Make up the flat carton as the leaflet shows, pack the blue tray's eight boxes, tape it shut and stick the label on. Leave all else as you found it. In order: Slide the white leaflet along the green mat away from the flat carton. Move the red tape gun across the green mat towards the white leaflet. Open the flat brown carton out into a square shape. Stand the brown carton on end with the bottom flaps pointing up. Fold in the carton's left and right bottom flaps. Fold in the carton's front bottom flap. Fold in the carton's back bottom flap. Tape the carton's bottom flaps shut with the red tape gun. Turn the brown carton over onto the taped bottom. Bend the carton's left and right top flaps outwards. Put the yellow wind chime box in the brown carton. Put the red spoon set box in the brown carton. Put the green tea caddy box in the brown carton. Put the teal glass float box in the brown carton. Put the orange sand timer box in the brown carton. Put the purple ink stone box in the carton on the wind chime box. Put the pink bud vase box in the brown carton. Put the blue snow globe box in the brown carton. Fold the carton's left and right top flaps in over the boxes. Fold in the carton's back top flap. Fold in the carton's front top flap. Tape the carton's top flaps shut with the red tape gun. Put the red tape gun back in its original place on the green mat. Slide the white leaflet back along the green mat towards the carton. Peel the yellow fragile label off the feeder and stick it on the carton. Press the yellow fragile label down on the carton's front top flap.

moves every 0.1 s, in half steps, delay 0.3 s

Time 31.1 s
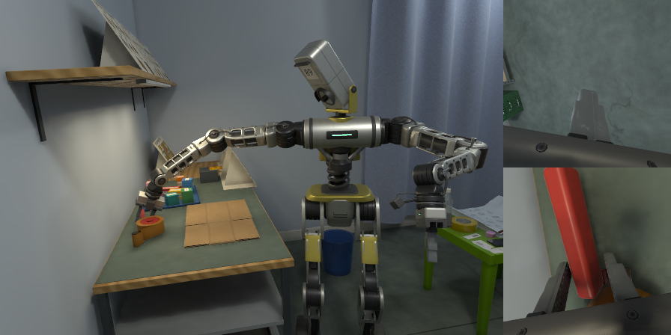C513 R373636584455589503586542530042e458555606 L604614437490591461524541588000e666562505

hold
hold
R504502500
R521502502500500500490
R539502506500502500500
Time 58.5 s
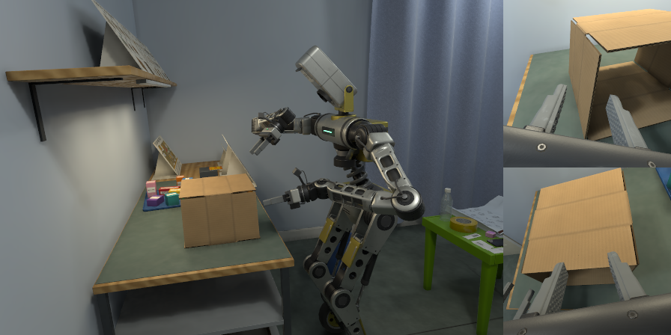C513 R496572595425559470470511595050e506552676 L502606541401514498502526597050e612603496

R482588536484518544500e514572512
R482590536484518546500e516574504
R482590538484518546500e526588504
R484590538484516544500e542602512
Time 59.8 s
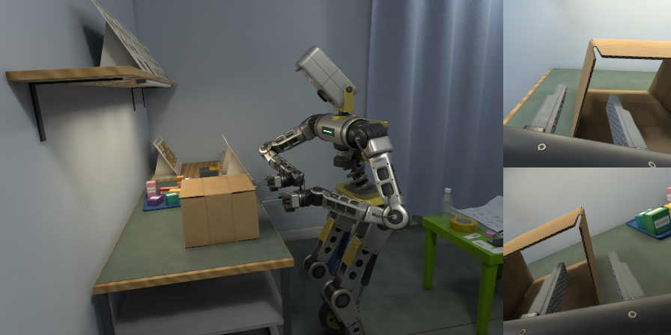C513 R490606609401501485485519597050e516584681 L501606544401500485485519597050e614615512

R438500492e500490510 L442500492
R448498492500498500490e494486502 L448500492500500500490
R462498494500500500500e494490500 L464500494
R478500498500500500474e496494498 L478500498500500500474
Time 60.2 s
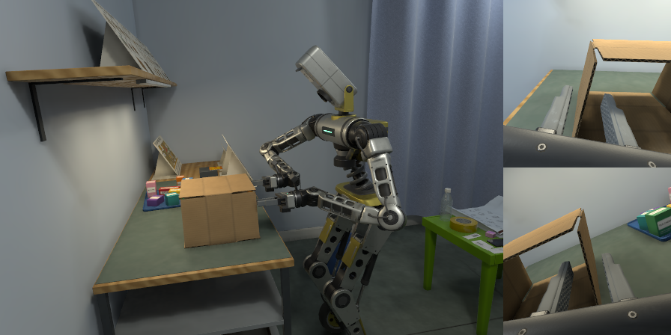C513 R482607608401500484484520597036e517584683 L493606543401500484484521597035e606616513

R492500498
L498500500
hold
R500494498502500496500 L500492496502500496500
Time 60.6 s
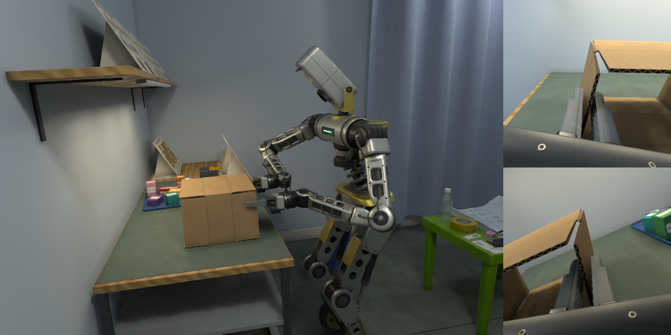C513 R475606607401500484484520597003e516582683 L486607542401500484484520597003e601617514

R496472494508500486500 L496470492510498488500
R492448492514500476500 L494446490516498476500
R488424498516498464500 L490422494518496466500
R486410504516498456500 L490410500518496458500e384462486
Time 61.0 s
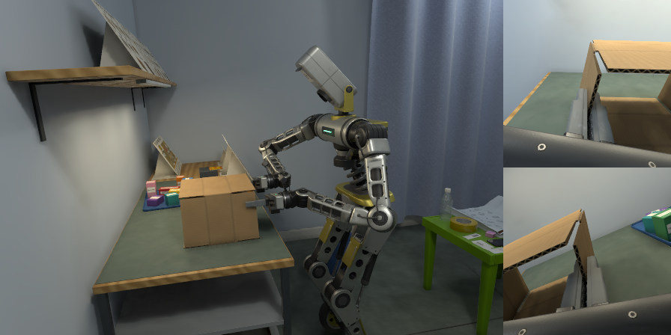C513 R475605607401502484485519597003e515581683 L486605542401503484484519597003e600616512

R486406510516498452500 L490406506516496452500e360454505
R486414516518496448500 L490412512516494450500e348444531
R486420522518496446500 L490418518518492448500
R488430524516494448500 L492426522516492450500
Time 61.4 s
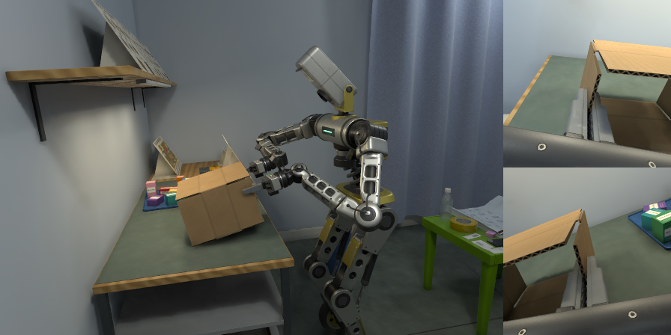C513 R473589606406531484486511598003e512566686 L484589541407532484486511598003e577608508

R490448524514494454500 L494446526514494456500e400402524
R492466522512494460500 L496464524512492460500e436374468
R494474518512494462500 L498474520510492462500e458362448
R494476520510494460500 L498476520512492462500e470370464
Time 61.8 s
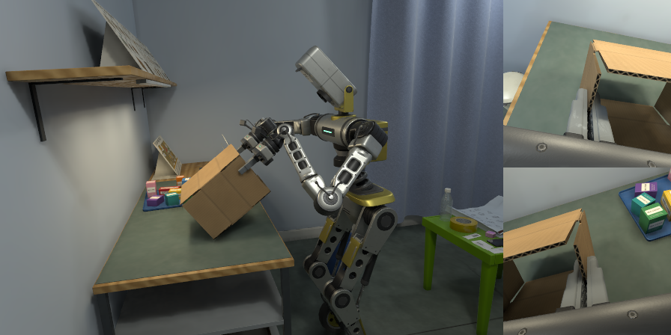C513 R470573610426566486485504599003e511552688 L483573545426566487486504599003e549590517

R488488532512494450500 L494488532512494450500e466382502
R482502544514496436500 L490500544514494436500e462390534
R478520542514498434500e488468462 L486518542514494434500e464412552
R478534532514498442500e488464456 L482532532512496440500e470440556
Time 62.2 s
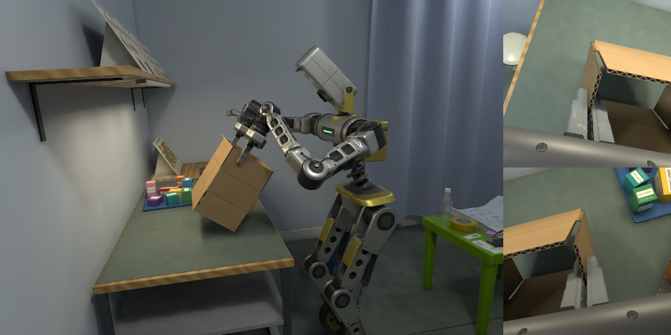C513 R468567615449586489480501598003e510546686 L482567550449586490481500598003e541563511

R482532520510500460500e490476462 L484534518508498458500e480468546
R488524510506502478500e494488474 L490526508506500476500e488484526
R494512504504502490500e498494486 L494516504502500490500
hold
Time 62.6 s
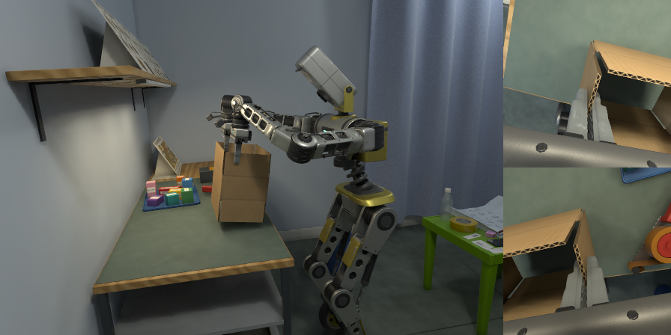C513 R464572622493600498477500597003e508540678 L479572558493600498478500598003e534549522

hold
R500500502 L500502500
R500500502500500500500
hold
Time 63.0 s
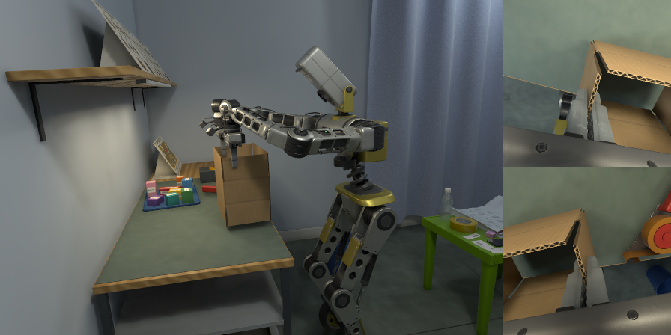C513 R463574623500600500478500598003e507540676 L478574559500600500478500598003e534548523

R500500500 B503500499
B513500493
B527500486
B535499482
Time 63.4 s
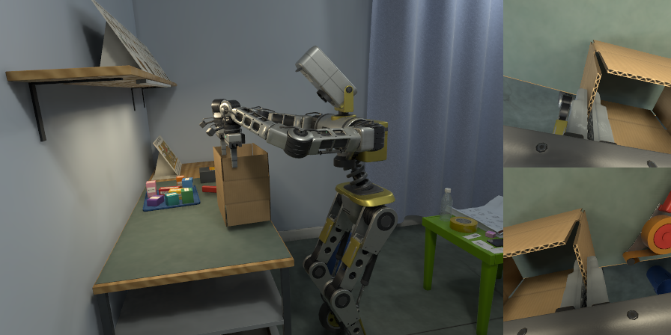C513 R463574623500600500478500598003e507540676 L478574559500600500478500598003e533548523

B531499485
B516500492
hold
hold
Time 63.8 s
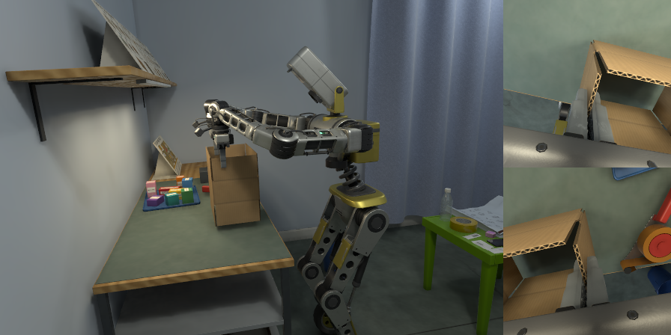C513 R451575626500600500482500598003e498540678 L463575562500600500482500598003e518548524

hold
hold
hold
hold
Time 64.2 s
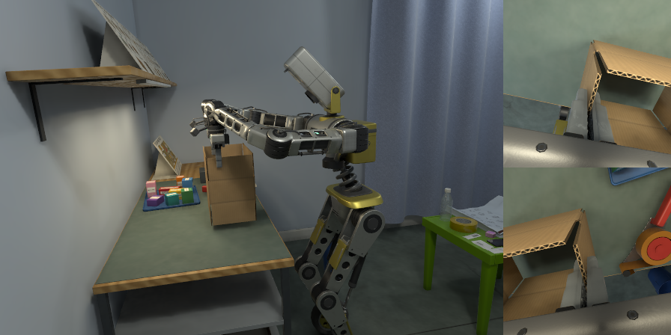C513 R451574627500600500483500598003e498540678 L463574562500600500483500598003e517548524

hold
hold
R500514500 L500514500e502500494
R498530500 L498530500e504504490
R498532500 L498532500e505506488
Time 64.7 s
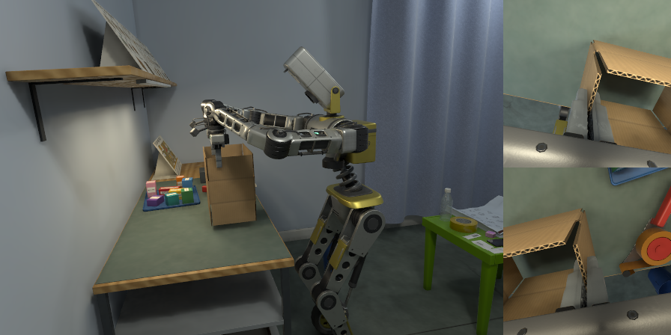C513 R451574627500600500483500598003e498540678 L463574562500600500483500598003e517548524

R500524500500500500517 L500524500e504500490
R502512500 L502512500
hold
hold
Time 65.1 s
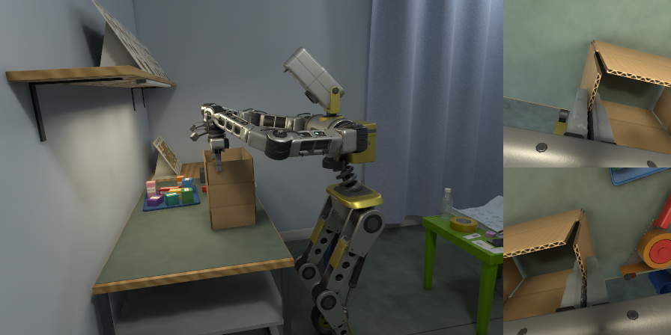C513 R450579627500600500483500598003e498542679 L462580562500600500483500598003e518549522

R498492500500500500509
R498454506
R499420514494500498516e508450500
R497440530462500494500e522482549
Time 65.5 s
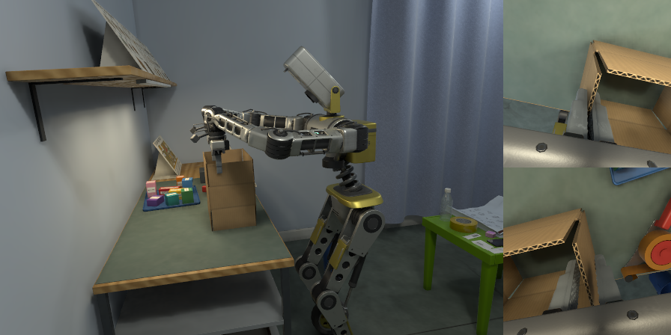C513 R451581627500600500483500599028e498542679 L463580562500600500482500598003e518548522

R494484548427500487511e534536593
R496520554413500484500e543572602
R502534542417500486500e546576586
R515554517438500491500
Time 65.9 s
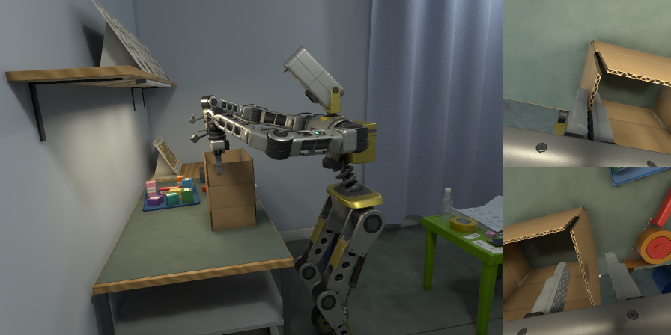C513 R450569631503598482483518597055e502541688 L463580562500600501482499598003e518549521

R522568495458500494500
R521554471478500497500
R512526457
R508516450
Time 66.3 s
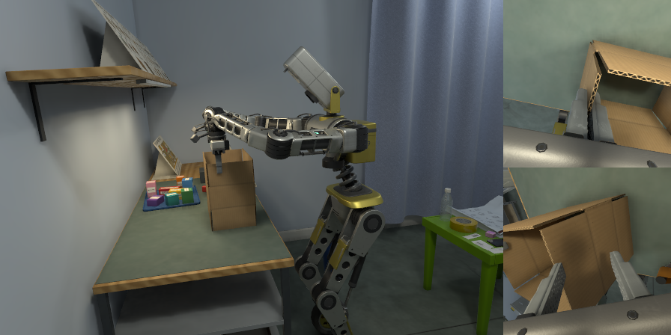C513 R452578638512575435487566574056e510556703 L463580562500600500482500598003e518549521

R508524452
R508536454
R508542458
R507548468
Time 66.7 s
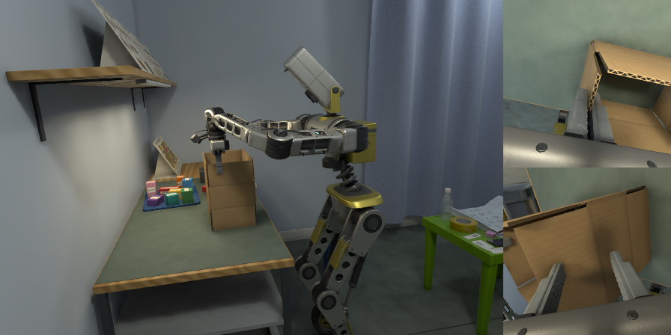C513 R454584630512570430487571569056e510559702 L463580562500600500482500598003e518549522

R503552480 L498506498500500500540
R503552488 L498506500500502500540
R502546492 L498504504500502500540e500494502
R502536492502498498500e498506496 L501500516500500500540e500482504
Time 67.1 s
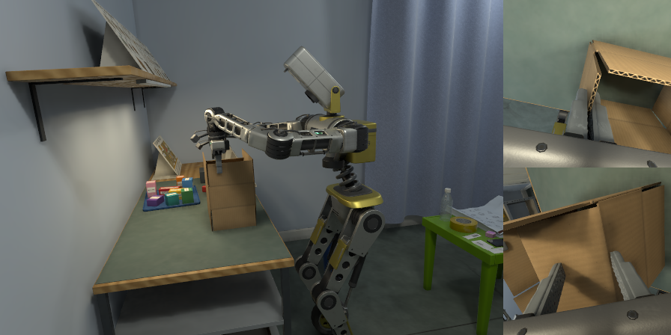C513 R456591623512570430488571569058e509563700 L463580562500600500482500598003e518549521

R502524492 L503494530500500500540e498474510
L506486538500500500540e497470518
R502512498502500500497 L508482540500500500540e497470522
L506482542502500500540e497468524
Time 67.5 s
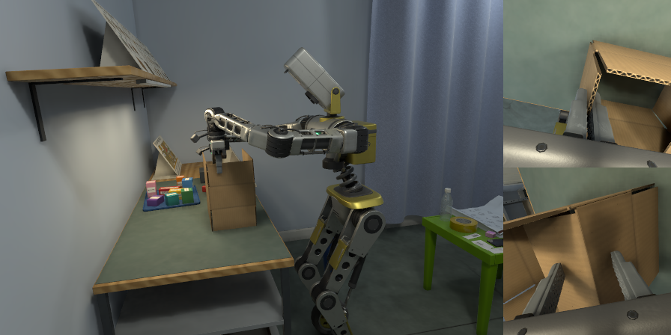C513 R456596622513570430487571569058e509563700 L463580564500600500483500598032e517545523

L504482544502500500528
L500492548
L492502552
L490514556
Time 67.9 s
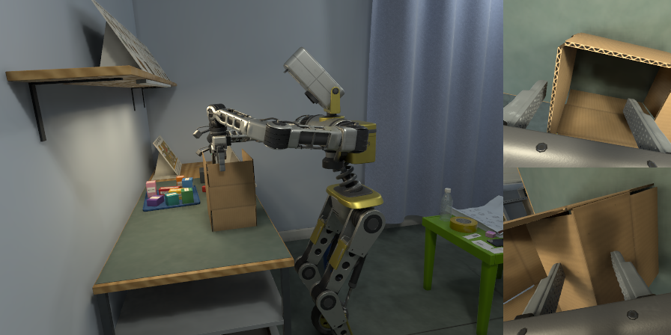C513 R456597622512570430487571569058e509564700 L464576572500600500483500598108e517539528

L490522556
R502508498 L490534552
L490540546
L494548540
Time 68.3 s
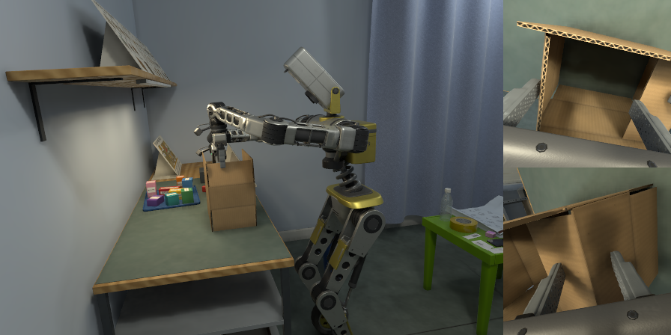C513 R456597622512570430487571569057e509564700 L463577583501600500482500598110e515540538

L494554536
L495554526
L497550518
L498532510
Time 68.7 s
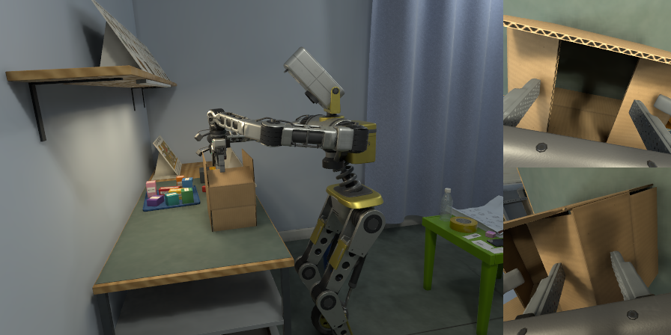C513 R456597622512570430487571569057e509564700 L461585592500600499482501598110e514544545

hold
hold
L500506502500500500500
hold
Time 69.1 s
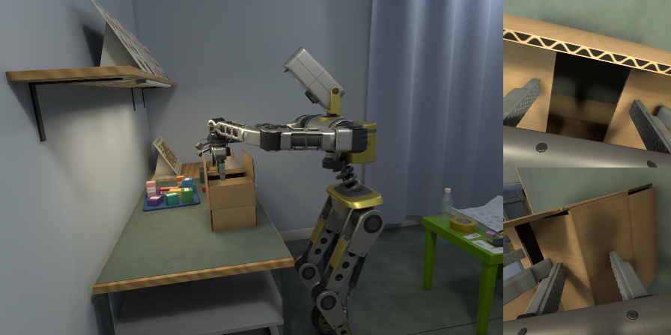C513 R456597622512571430487571569055e509564700 L461593595500600500482500598110e513547547

R502498502
R501476530
R503452558498496504497
R515444559489482525500
